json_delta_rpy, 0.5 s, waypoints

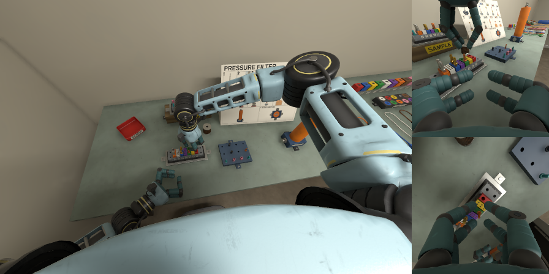R 413 -6 102, 0 0 -100, -77 -64 0, 11, tips 19 -13 131, 19 14 131, -19 14 131, -19 -14 131. L 299 64 75, 61 -76 -21, -78 -63 0, 20, tips 19 18 109, 19 -18 109, -19 -18 109, -19 18 109. Base. Head -11 58. Camera 120 -11 624, 52 -10 -85, -19 -98 0

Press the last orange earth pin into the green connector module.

{"right": {"position": {"x": -16.4, "y": -192.2, "z": 28.8}, "rotation": {"roll": -0.2, "pitch": 0.1, "yaw": 15.2}, "thumb": {"thumb_x": 0.0, "thumb_y": 0.1, "thumb_z": 0.0}, "index": {"index_x": 0.0, "index_y": 0.7, "index_z": 0.1}, "middle": {"middle_x": 0.0, "middle_y": 0.2, "middle_z": 0.0}, "ring": {"ring_x": 0.0, "ring_y": -0.6, "ring_z": 0.0}}, "left": {"position": {"x": -0.2, "y": -0.8, "z": 0.0}, "thumb": {"thumb_x": 0.0, "thumb_y": -0.1, "thumb_z": 0.1}, "index": {"index_x": 0.0, "index_y": -0.4, "index_z": 0.1}, "middle": {"middle_x": 0.0, "middle_y": -0.3, "middle_z": 0.1}, "ring": {"ring_x": 0.0, "ring_y": 0.0, "ring_z": -0.4}}, "base": {"forward": -0.2, "left": -0.2, "turn_left": 0.0}}
